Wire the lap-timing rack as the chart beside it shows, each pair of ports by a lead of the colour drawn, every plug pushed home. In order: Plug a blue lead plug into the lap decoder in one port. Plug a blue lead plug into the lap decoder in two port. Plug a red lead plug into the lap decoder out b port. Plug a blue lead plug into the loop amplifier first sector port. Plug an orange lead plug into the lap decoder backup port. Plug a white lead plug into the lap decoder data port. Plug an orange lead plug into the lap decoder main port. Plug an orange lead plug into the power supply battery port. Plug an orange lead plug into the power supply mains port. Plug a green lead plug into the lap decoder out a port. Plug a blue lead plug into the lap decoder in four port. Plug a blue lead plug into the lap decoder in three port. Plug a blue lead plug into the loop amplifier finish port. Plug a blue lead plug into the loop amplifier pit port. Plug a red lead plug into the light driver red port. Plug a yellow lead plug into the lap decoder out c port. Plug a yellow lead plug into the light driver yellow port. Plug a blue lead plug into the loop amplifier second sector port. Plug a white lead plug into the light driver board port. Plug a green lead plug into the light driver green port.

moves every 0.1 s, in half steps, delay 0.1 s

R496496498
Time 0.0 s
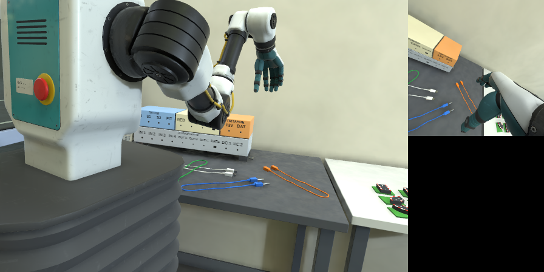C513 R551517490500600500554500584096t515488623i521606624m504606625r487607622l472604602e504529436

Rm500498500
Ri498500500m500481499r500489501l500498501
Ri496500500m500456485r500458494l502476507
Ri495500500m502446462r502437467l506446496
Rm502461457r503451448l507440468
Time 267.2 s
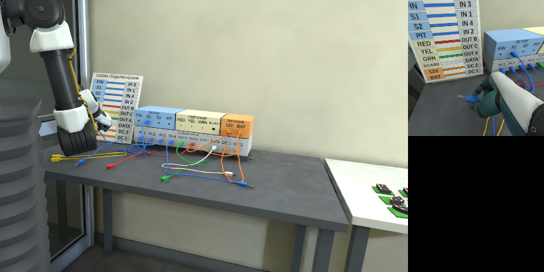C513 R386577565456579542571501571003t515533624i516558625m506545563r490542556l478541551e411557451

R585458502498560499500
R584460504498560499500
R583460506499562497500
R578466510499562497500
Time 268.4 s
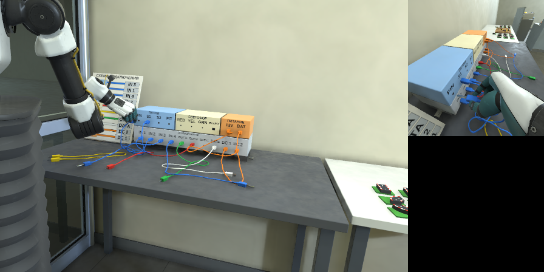C513 R424566573517581557596500471003t516534624i516558625m506545563r490543556l478541551e407551478

hold
R500502509504504497500
R500506516509508496500
R500504516508506498500
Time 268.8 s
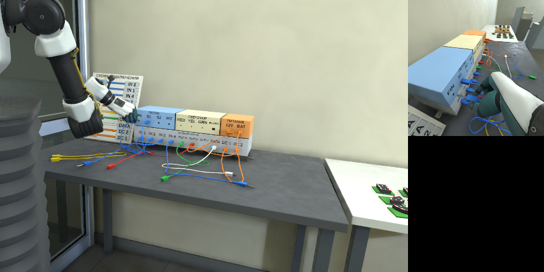C513 R424566574519579558595500469003t516534624i516558625m506545563r490543556l478541551e406551479

R502498510
R502496508
R502496505
R502496505
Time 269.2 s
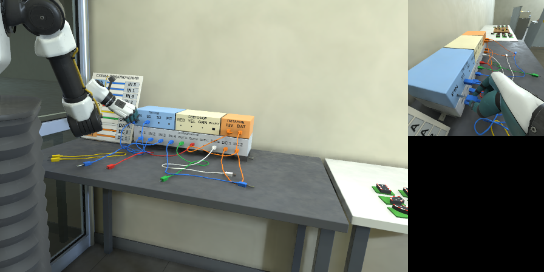C513 R425567577520578560594500467003t516534624i516558625m506545563r490543556l478541551e405550481

R502496505
hold
hold
R498496499
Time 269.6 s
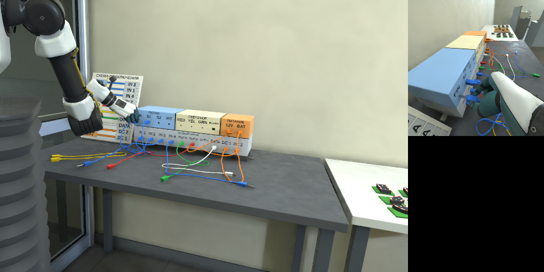C513 R425567578520578560595500467003t516534624i516558625m506545563r490543556l478541551e405550482

hold
Rt504529488i506471486
R499498497500504500500t504530487i506470485
R498496499500508500500t504530486i506470484
R498496504500510500500
R500496509500510500500
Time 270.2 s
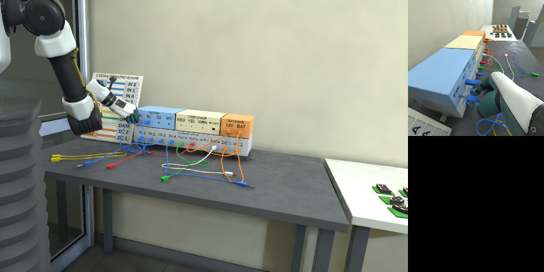C513 R425567578522578559594500465002t515534624i516558625m506545563r490543556l478541551e404549483

R502498510500508500500
R501496512501508498500
R501496514501508498500
R500496516500508500500
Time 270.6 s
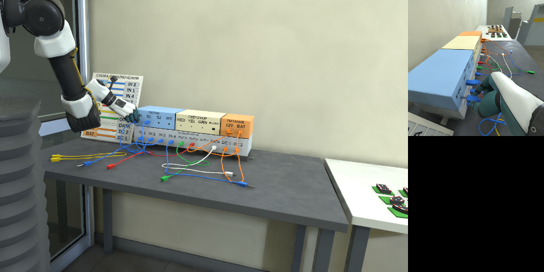C513 R425567580526578557591500459002t514534623i516558625m506545563r490543556l478541551e402548486

R500498516502510501500
R500496516502510501500
R501498519500508500500t509529487
R502498522500506500500
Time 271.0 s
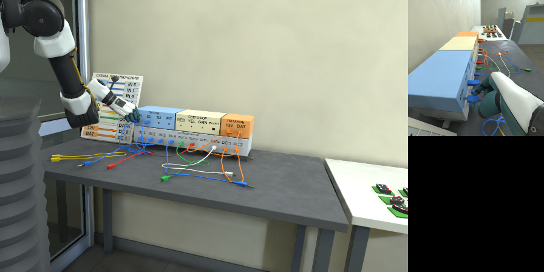C513 R426567582530578555588500452001t511536623i516559625m506545563r490543556l478541551e399545491

R503498524503504499500
R503498524
R503498520502504501500t511528487
R503498515502506501500
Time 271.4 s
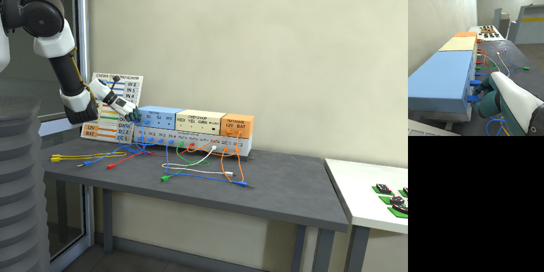C513 R426567585532578554586500449001t511536623i516560626m506545563r490543556l478541551e397543494

R503498515t507528488i506468484
hold
hold
hold
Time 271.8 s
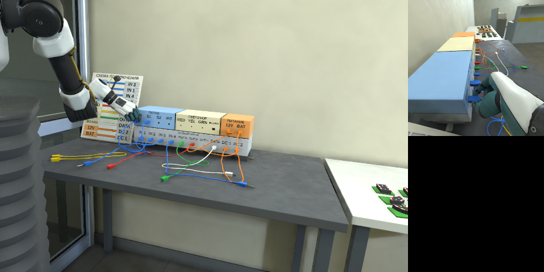C513 R427567585534578553584500446001t510536622i516560626m506545563r490543556l478541551e397542496

R501498507t507521492i505475489
R500498500t503507498i502491497
R500500500t500499500i500501500
Rt500497500i500503500
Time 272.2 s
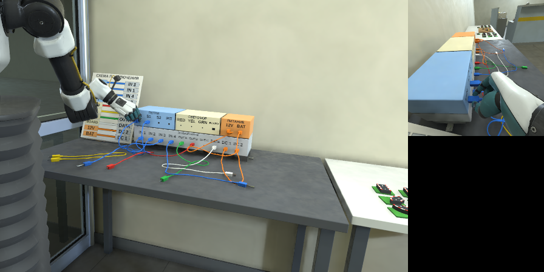C513 R427567585533578554585501447002t509535623i516560626m506545563r490543556l478541551e397542495

Rt500496500i499505500
Rt503491501i499508500m500499505r500498503l500499502
R497494496t505492501m500499504r500499503l501498505
Rt505495501i500503499m500499507r500498506l500499504
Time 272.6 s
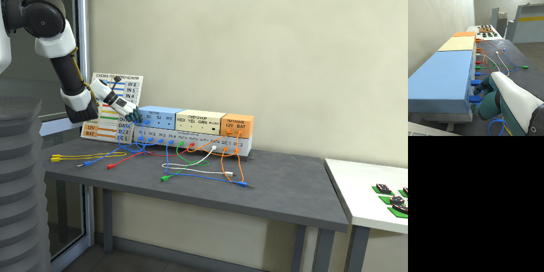C513 R427567586533577554585500447012t510528623i515568626m506544565r490542558l478541553e397542495

Rt503498501m500500504r500500504l500500502
Ri500499500r500500504l500500502
Rm500500502r500500502
R500496496t501500500m500500502r500500502l501500502
Rm500500502r500500502l501500502
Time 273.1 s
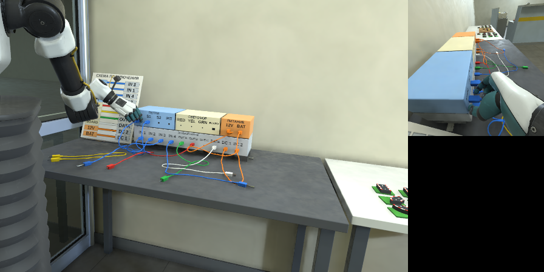C513 R427567585533577554585500447016t514525624i515569625m506543570r490541564l478540557e397542495

Rt501500500m500500502
Rm500500502r500499501
Rm500500502l500500501
R496486486500496500500
R493468471500488500500
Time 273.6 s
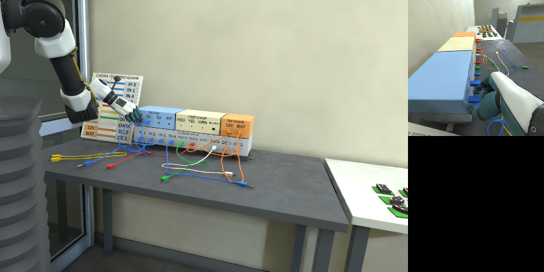C513 R427567585533577554585500447016t515525624i515569626m507543573r490541566l479540559e397542495

R490456459500476500500
R491456457500462500500
R493466462500454500500
R493478471500452500500
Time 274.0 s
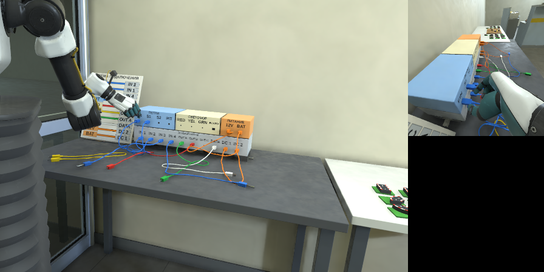C513 R425561580526578557591501458016t515525624i515569626m507543574r490540566l478539560e403548486

R491490479500450500500
R492498485500450500500
R491502486500450500500
R490504488500450500500
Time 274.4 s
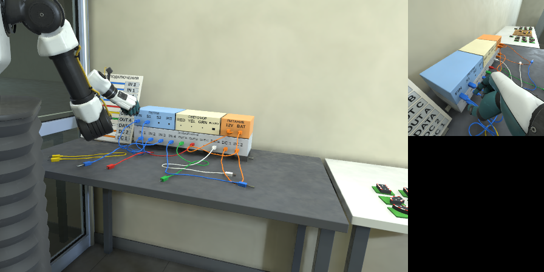C513 R422558574501578563600501497016t515525624i515569626m507543574r490540566l478539560e417551473

R491502491500462500500
R496500495500482500500
hold
hold
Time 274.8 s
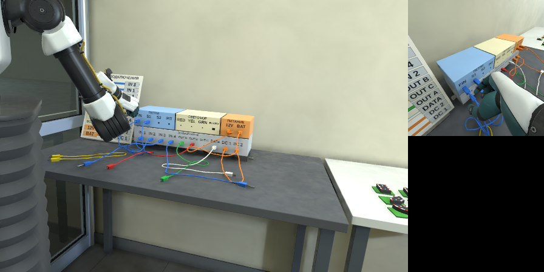C513 R421559572485578561597501523016t515525624i515569626m507543574r490540566l478539560e430548466

R497496501500500500500
R498496499
B497499500
B488496500
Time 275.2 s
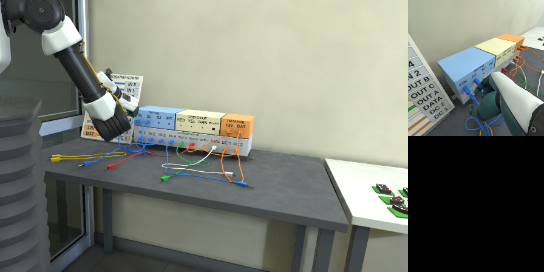C513 R420559573485578561597501523016t515525624i515569626m507543574r490540566l478539560e430548466

B477492500
B466488500
B459485500
B456484500
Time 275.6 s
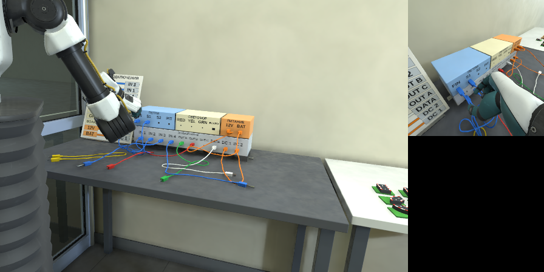C513 R426559566485578561597500523016t515525624i515569626m507543574r490540566l478539560e437547459

B458485500
B465488500
B476491500
B489495500
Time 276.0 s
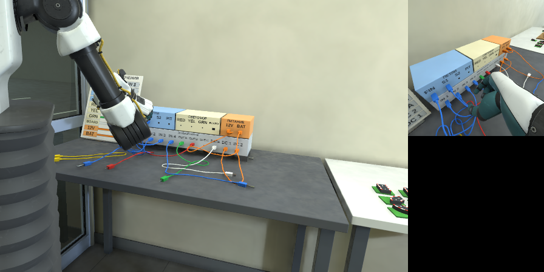C513 R439559553485578561597501523016t515525624i515569626m507543574r490540566l478539560e449548446

hold
hold
hold
hold
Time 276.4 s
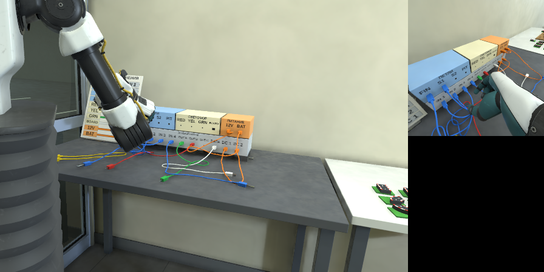C513 R441559551485578561597501523016t515525624i515569626m507543574r490540566l478539560e450548444

hold
hold
hold
hold
